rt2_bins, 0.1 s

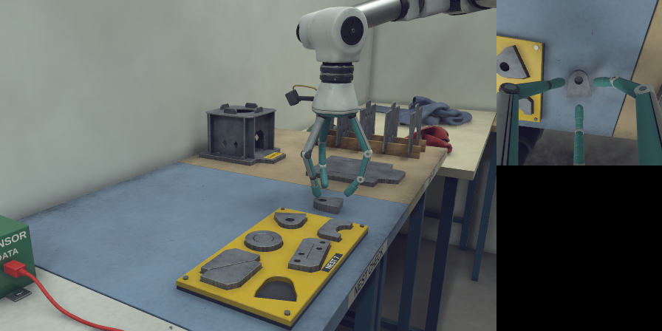R 375 -255 902, 0 0 -100, -43 -90 0, 54, tips 0 -34 199, 29 17 200, -29 16 200. Base. Camera 153 537 1185, 43 -86 -28, -89 -45 0

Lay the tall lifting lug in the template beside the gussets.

0 128 128 124 128 128 129 176 128 128 128 128 128 128 128 128 128 128 128 128
